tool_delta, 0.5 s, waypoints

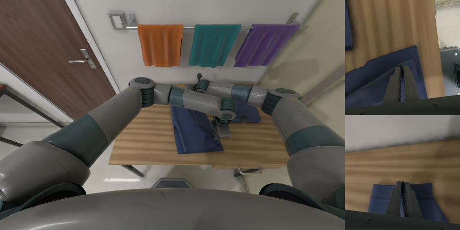R 98 642 664, -32 75 58, 92 39 0, 8. L 251 612 279, 15 99 0, -1 0 -100, 8. Base. Head 0 54. Camera 1483, 0 82 58, 100 0 0

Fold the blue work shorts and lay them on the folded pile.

R495517508502500503496 L516498544501499500499 E500500
